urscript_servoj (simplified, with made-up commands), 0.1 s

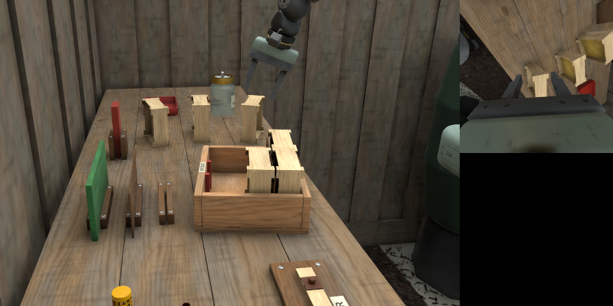R joints 11 28 -27 108 32 31 -128, 522 -281 157, 30 -12 -95, 89 -32 32, 60. Torso joints 577. Camera 779 827 437, -15 -92 -37, -99 16 1
servoj([0.1840, 0.4966, -0.4640, 1.8821, 0.5604, 0.5438, -2.2376])
rq_move(115)
set_torso([0.577])

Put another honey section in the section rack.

servoj([0.2832, 0.5459, -0.4536, 1.8206, 0.5907, 0.5637, -2.3082])
